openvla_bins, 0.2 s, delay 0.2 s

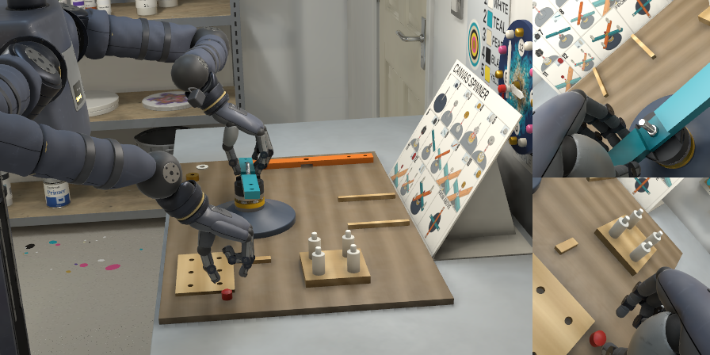R -61 156 1460, 5 93 36, 94 -16 29, 19, tips 15 23 124, 15 70 125, 6 44 75, -10 40 67, -22 39 59. L -37 -19 1780, 4 94 33, -100 4 2, 24, tips 16 -27 124, 21 -66 126, 5 -65 126, -13 -64 122, -28 -61 109. Base. Camera 1569, -4 -93 -35

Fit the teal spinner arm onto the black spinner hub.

128 128 128 128 128 128 50 128 128 128 128 128 128 128 128 128 128 128 128 128 128 128 128 128 128 128 128 128 110 128 134 128 128 121 128 128 122 128 128 123 128 127 118 128 128 128 128
